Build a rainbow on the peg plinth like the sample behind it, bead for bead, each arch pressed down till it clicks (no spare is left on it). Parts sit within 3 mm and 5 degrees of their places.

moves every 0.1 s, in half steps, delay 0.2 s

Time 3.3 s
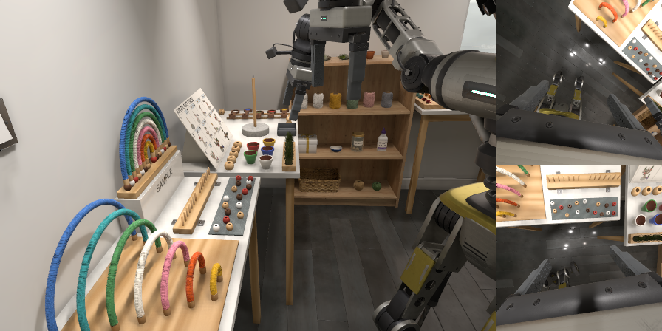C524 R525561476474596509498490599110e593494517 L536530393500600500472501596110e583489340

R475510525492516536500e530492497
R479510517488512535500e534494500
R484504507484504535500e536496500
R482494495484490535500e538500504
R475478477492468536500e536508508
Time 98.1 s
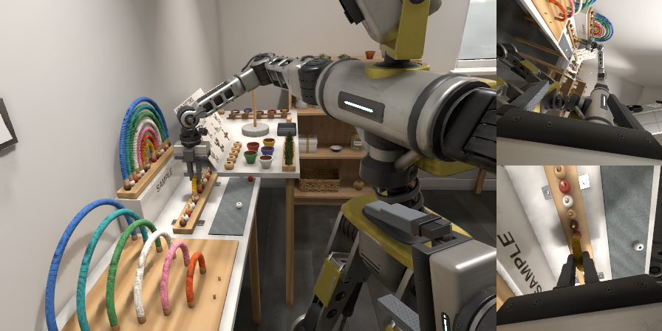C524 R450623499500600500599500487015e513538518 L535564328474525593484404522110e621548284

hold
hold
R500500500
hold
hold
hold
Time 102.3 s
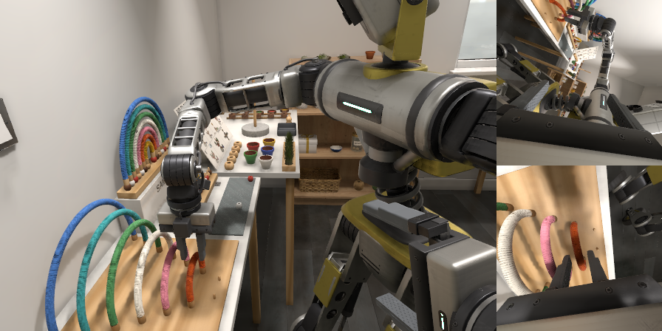C524 R463622397500600500599500488031e469549467 L535563328474525593484404522110e621548284

R500502500
R500500500500500500469
hold
hold
hold
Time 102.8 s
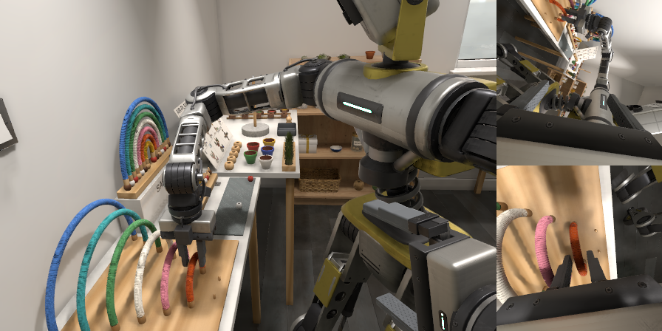C524 R464625397500600500599500488015e469551466 L535563328474525593484404522110e621548284

R500498500
R500482500
R500466504
R501452516
R504446534
R505446554
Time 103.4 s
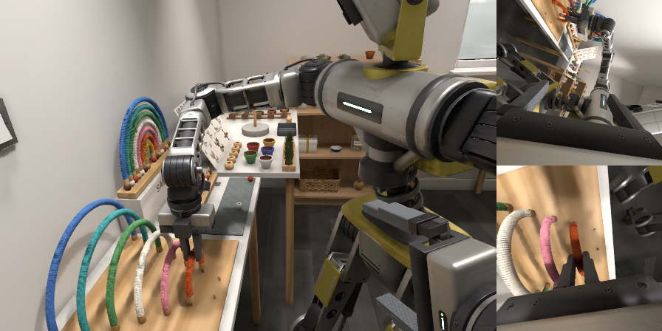C524 R464620398500600500599500488015e469549467 L535563328474525593484404522110e621548284

R505452570500502500500
R504460584
R507468596
R507476606500502498500
R505484610
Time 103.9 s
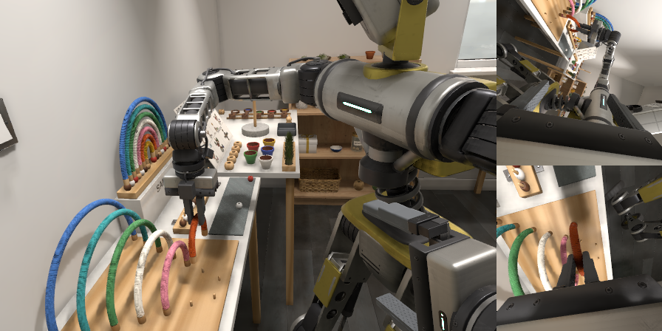C524 R465607416499600500599500487015e475542484 L535563328474525593484404522110e621548284

R503490610502502500500
R501496610502502500500
R499500610
R497502612500502500500
R493506612
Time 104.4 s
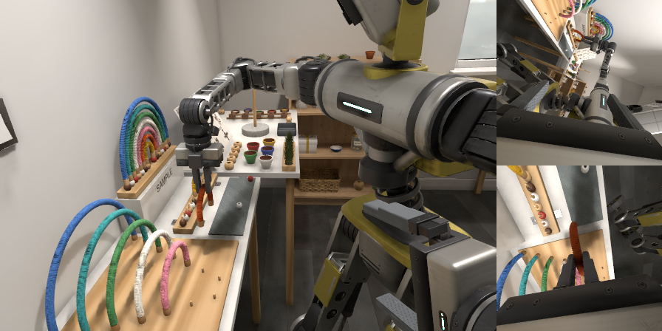C524 R466604446500600500599500486015e495539508 L535563328474525593484404522110e621548284

R489508610
R487510609
R483512607e555498519
R477516603e537502512 Le500500500
R471516595e520500505
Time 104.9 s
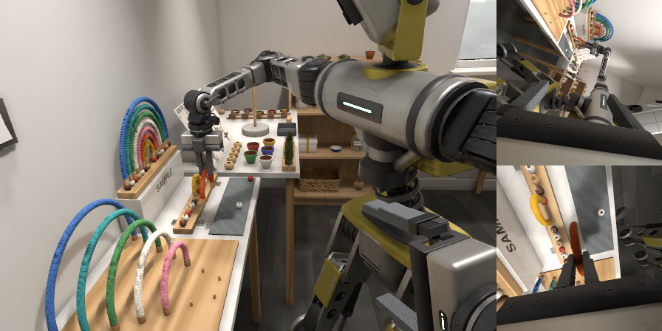C524 R463606476500600500599500485015e517536520 L535563328474525593484404522110e621548284

R464516580502498500500e500498500
R463518564502496500500e484502495
R458516540e474504493
R461514522500496500500
R476510509
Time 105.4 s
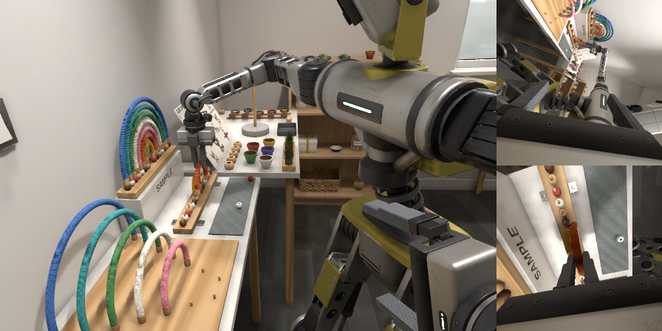C524 R454610498500600500599500486015e521537521 L535563328474525593484404522110e621548284

hold
hold
R500498500
hold
R500502500
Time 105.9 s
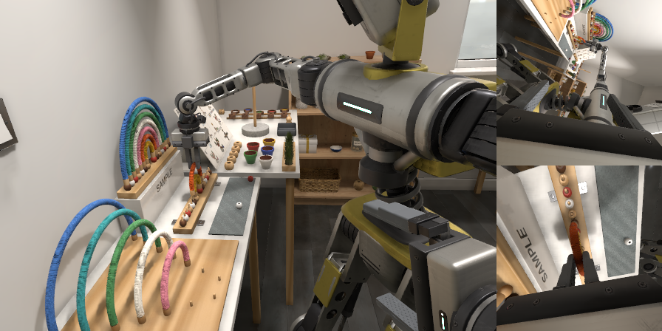C524 R450612499500600500599500488015e516537520 L535563328474525593484404522110e621548284

R500506500
R502512502
R502516502
R500520500
R500524500
R500526500
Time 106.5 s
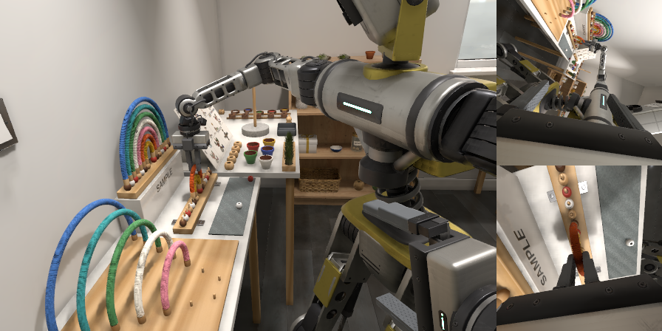C524 R450615500500600500599500488015e516537519 L535563328474525593484404522110e621548284

R502526500
R502528502
R502526502
R502512502
R502498502
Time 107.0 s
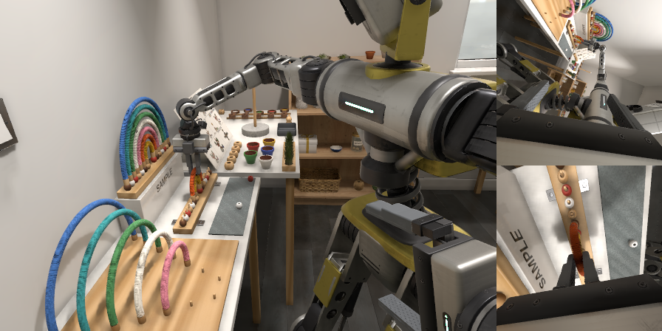C524 R450617499499600500599501488015e515537519 L536563327474525593485404521110e621548284

R502494500
hold
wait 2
R500500500500500500500
hold
hold
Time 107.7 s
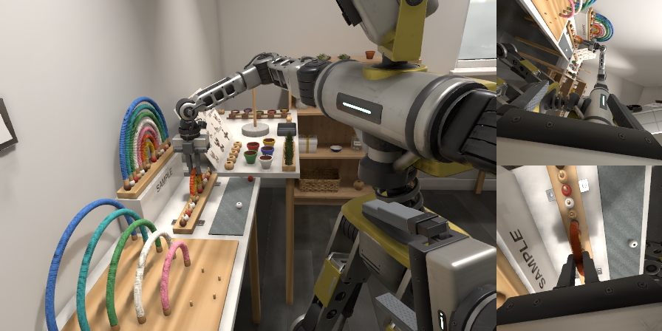C524 R450617499500600500599500488015e515537519 L535563328474525593484404522110e621548284

hold
R502500500500500500516
hold
hold
hold
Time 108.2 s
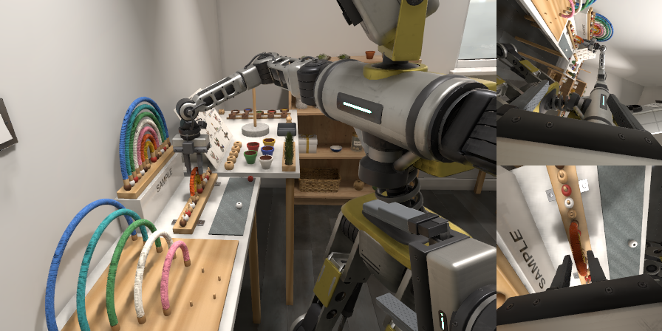C524 R450617499500600500599500488031e515537519 L535563328474525593484404522110e621548284

R500498500
R500476500
R500450498
R501444482
R500454462500500498500
R499474434
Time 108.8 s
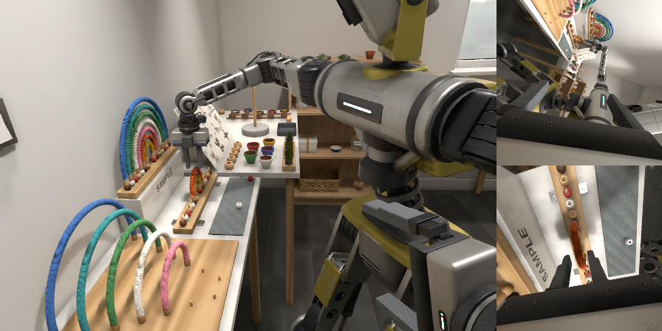C524 R450610499499600500599501488031e517537520 L535563328474525593484404522110e621548284

R500490410
R503498400
R503500396
R501502396
R501502396
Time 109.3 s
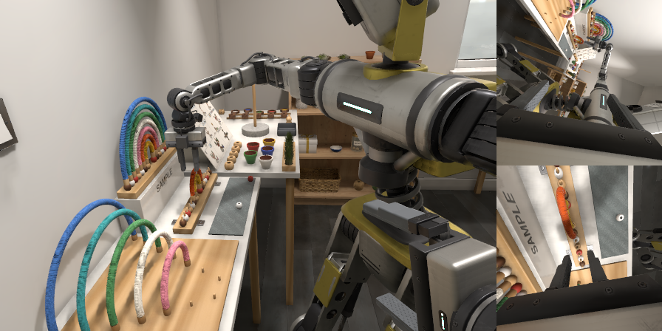C524 R450605478500600500599500488031e511537517 L535563328474525593484404522110e621548284

R503500394
R503500394e436504457
R501500396
R501500396
R501500396
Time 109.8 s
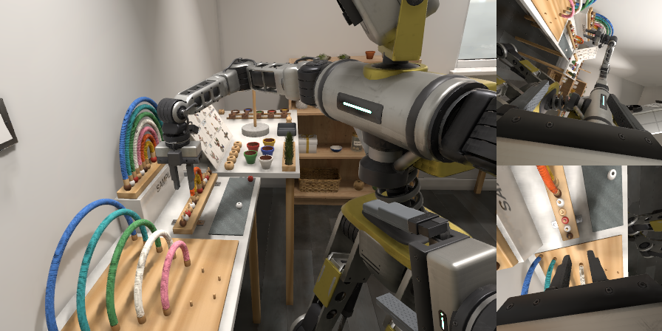C524 R451605449500600500599500488031e495540508 L535563328474525593484404522110e621548284

R501500396
R501500396
R503500396
R503500398e454500416
R503502400
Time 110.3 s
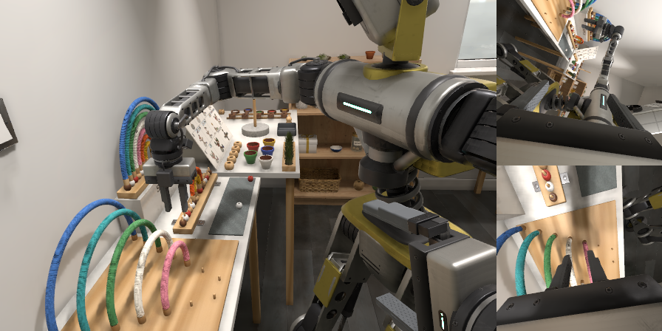C524 R451605421500600500599500488031e478542490 L535563328474525593484404522110e621548284

R500504418
R501508440
R502508468
R501504488
hold
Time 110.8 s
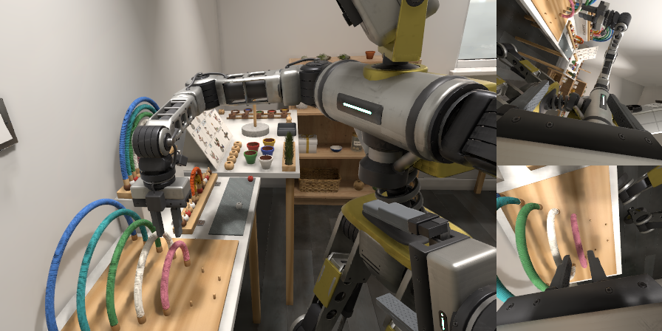C524 R452606399501600501599500488031e469543469 L535563328474525593484404522110e621549284

hold
R500530500
R500558500
R500560500
R500544500
R500524502
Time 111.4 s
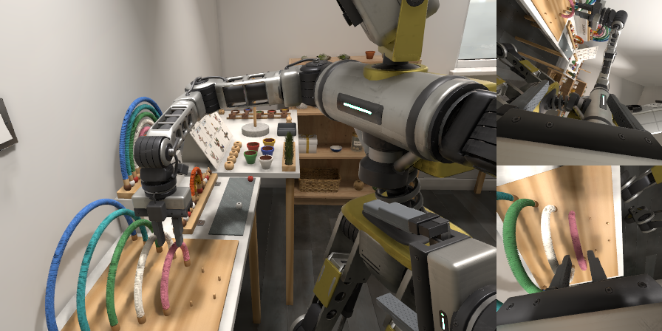C524 R452613398500600500599500488031e469547467 L535563328474525593484404522110e621549284

hold
hold
R500500500500500500469
hold
hold
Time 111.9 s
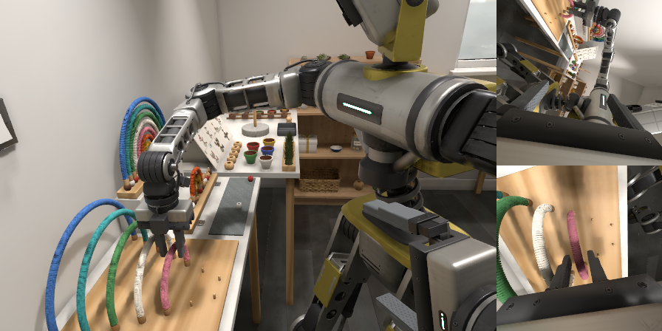C524 R452619399500600500599500488031e469549467 L535563328474525593484404522110e621549284

hold
R500496500
R500482500
R500466502
R503454516
R506446532
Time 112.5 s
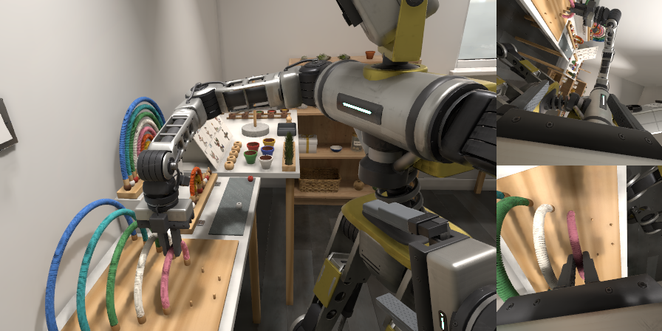C524 R452617399500600500599500488015e469549467 L535563328474525593484404522110e621549284

R507446552500502502500
R511450569500504500500
R514458585
R515466595500504500500
R517476603
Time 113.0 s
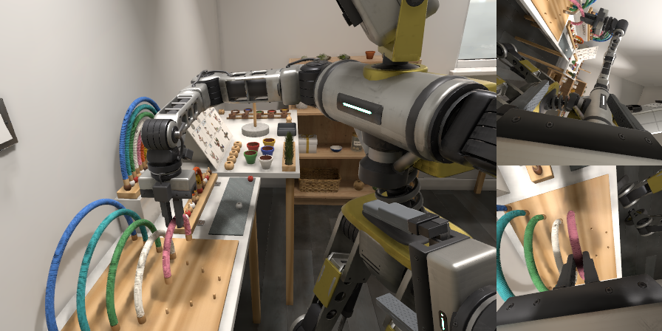C524 R454604409499600500599500486015e472542479 L535563328474525593484404522110e621549284

R517484609502504500500
R515490611502504498500
R513496609500504498500
R513500609
R511502611500502500500
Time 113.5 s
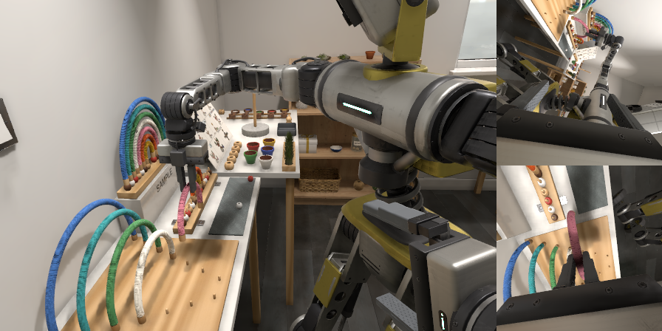C524 R458598437499600500599501483015e489539503 L535563328474525593484404522110e621549284

R507506610
R505510610
R501512610
R495512610
R489514602e545500514
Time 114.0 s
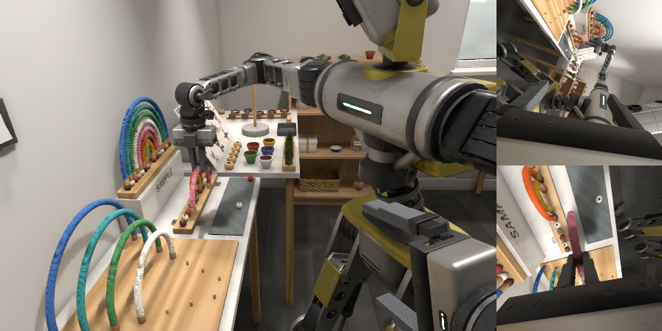C524 R460599467500600499598500482015e512537518 L535563328474525593484404522110e621549284

R483516593502498500500e530504507 Le500498500
R474518577502494500500
R467518560500492500500
R464518538500492500500
R465514520502494502500
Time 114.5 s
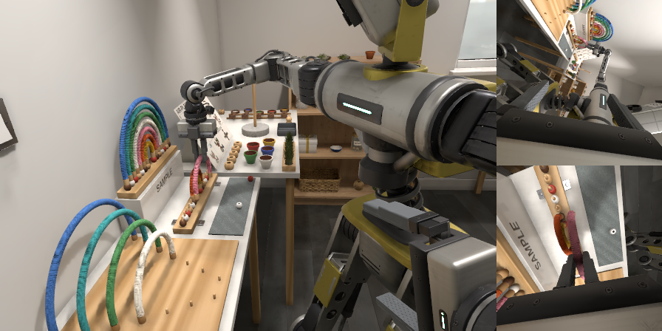C524 R457603494500600500599500483015e522536521 L535563328474525593485404522110e621548284

R478508509
R492502502500498500500
hold
hold
R500502500
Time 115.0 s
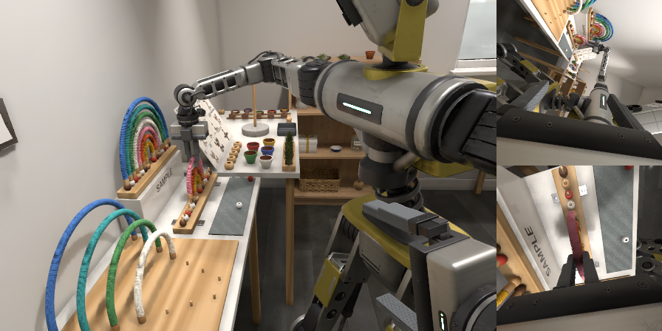C524 R450606499500600500599500488015e518537520 L535563328474525593484404522110e621548284

R502506502
R502512502
R500516502
R500520500
R500524500
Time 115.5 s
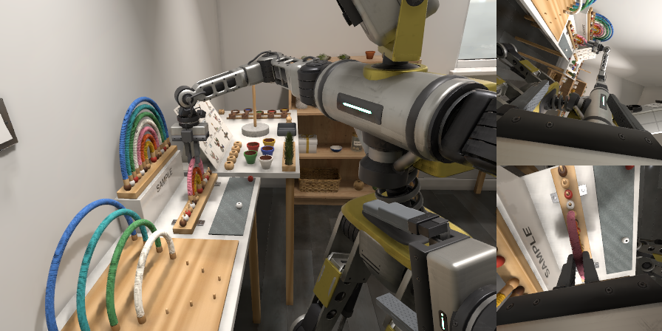C524 R450608500500600500599500488015e518537520 L535563328474525593484404522110e621548284

R500526500
R502526500
R502528500
R502526500
R502512500
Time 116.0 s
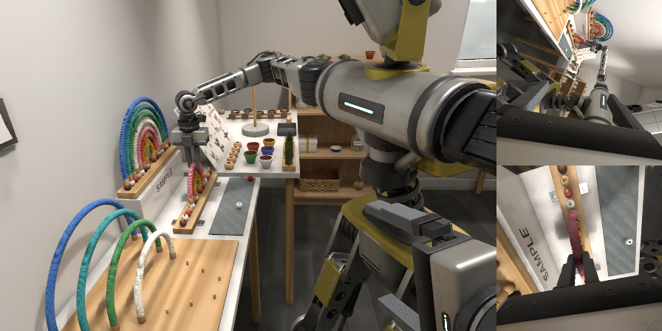C524 R450611500499600500599501488015e517537520 L535563328474525593485404521110e621548284

R504498500
R502494500
R502494500
hold
hold
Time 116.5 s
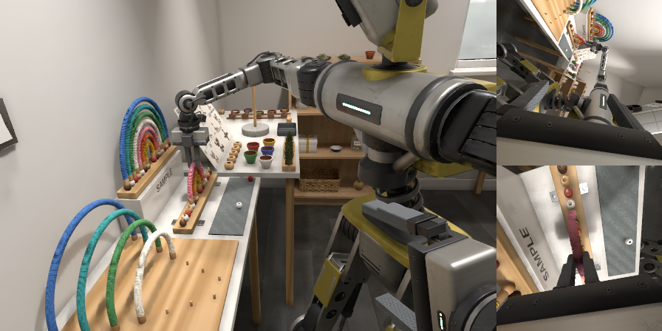C524 R450611500499600500599501488015e517537520 L535563328474525593484404522110e621549284

R500500500500500500500
hold
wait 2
R502500500500500500516
hold
hold
